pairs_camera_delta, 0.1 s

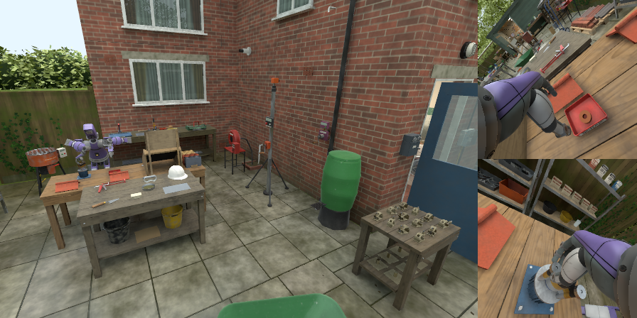R -2099 59 3080, -2 94 34, -98 5 -18, 20, tips 12 27 124, 23 62 124, 6 63 125, -10 43 55. L -1789 -37 3271, 9 93 35, -43 -28 86, 49, tips 15 -3 124, 15 -90 125, 6 -44 74, -10 -40 66. Base. Camera 2097, 1 -94 -34

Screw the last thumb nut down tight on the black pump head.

R: position x=+0 y=+1 z=+1 rotation rx=+0.6 ry=-14.1 rz=-5.1 grip=+3 thumb thumb_x=+1 thumb_y=-1 thumb_z=+0 index index_x=+0 index_y=+3 index_z=+0 middle middle_x=+0 middle_y=+2 middle_z=+0 ring ring_x=+0 ring_y=+0 ring_z=+0 | L: position x=-1 y=+0 z=+0 thumb thumb_x=+0 thumb_y=+0 thumb_z=+0 index index_x=+0 index_y=+0 index_z=+0 middle middle_x=+0 middle_y=+0 middle_z=+0 ring ring_x=+0 ring_y=+0 ring_z=+0 | base forward=+0 left=+0 turn_left=+0.0
